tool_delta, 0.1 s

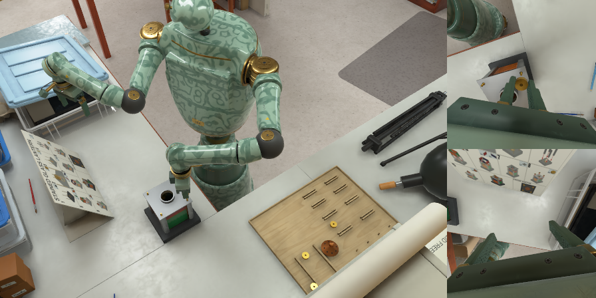R -611 1021 1064, 0 100 0, -87 0 50, 110. L -166 1141 742, 0 100 0, 7 0 -100, 25. Base. Camera 2142, -2 77 64, 100 2 0

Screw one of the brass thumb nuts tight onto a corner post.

R500500500 L501500517500500500475 B500500500
